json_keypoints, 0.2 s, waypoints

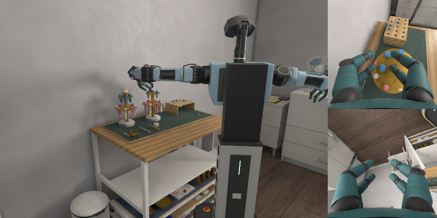R 401 -625 216, 37 18 -91, -45 90 0, 34, tips 18 -25 131, 19 25 131, -19 25 131, -19 -25 131. L 486 579 261, 66 -37 -65, -49 -87 0, 34, tips 18 25 131, 19 -25 131, -19 -25 131, -19 25 131. Base. Camera -1276 296 606, 96 9 -28, 9 -100 0
{"right": {"points": [356.3, -646.8, 325.0, 412.8, -649.2, 215.8, 388.8, -601.0, 215.6], "thumb": [18.5, -24.9, 130.7], "index": [18.6, 25.1, 131.4], "middle": [-18.6, 24.8, 131.0], "ring": [-18.6, -24.6, 130.8]}, "left": {"points": [406.4, 623.7, 338.6, 473.0, 555.7, 260.8, 499.3, 602.6, 260.9], "thumb": [18.5, 24.9, 131.4], "index": [18.6, -25.1, 130.9], "middle": [-18.6, -25.1, 130.9], "ring": [-18.6, 24.8, 130.6]}, "base": [0.0, 0.0, 0.000]}

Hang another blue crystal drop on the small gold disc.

{"right": {"points": [355.7, -648.1, 324.2, 412.7, -649.9, 215.3, 389.0, -602.0, 215.2], "thumb": [18.5, -25.0, 130.7], "index": [18.6, 24.7, 131.2], "middle": [-18.6, 25.0, 130.8], "ring": [-18.6, -24.9, 130.6]}, "left": {"points": [419.4, 613.0, 360.1, 486.0, 544.8, 282.3, 512.3, 591.8, 282.3], "index": [18.6, -25.2, 130.9], "middle": [-18.6, -25.0, 131.0], "ring": [-18.6, 25.0, 130.6]}, "base": [0.0, 0.0, -0.001]}
